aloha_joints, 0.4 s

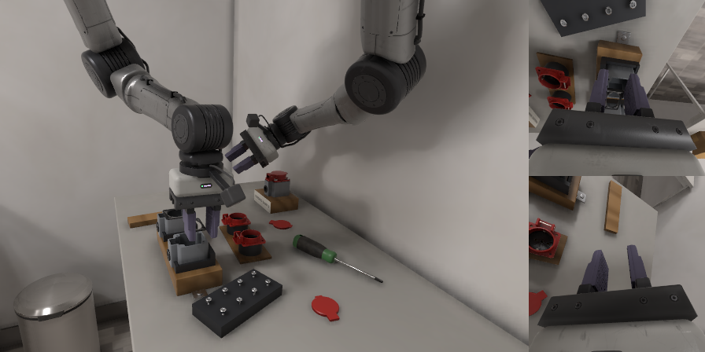R joints 32 10 -64 62 94 -66 -146, 397 58 150, -41 71 -58, 34 70 62, 30. L joints 34 9 -120 105 27 -81 -17, 95 -13 114, -2 2 -100, -70 71 3, 26. Torso joints 629. Base. Camera -353 -271 372, 91 30 -30, 33 -94 4
[0.594, 0.163, -2.092, 1.838, 0.464, -1.414, -0.299, 0.28, 0.558, 0.179, -1.123, 1.074, 1.638, -1.145, -2.546, 0.32, 0.629, 0.000, 0.000, 0.000]

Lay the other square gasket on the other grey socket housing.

[0.571, 0.156, -2.100, 1.763, 0.449, -1.358, -0.318, 0.25, 0.558, 0.179, -1.123, 1.074, 1.638, -1.145, -2.546, 0.32, 0.629, 0.000, 0.000, 0.000]
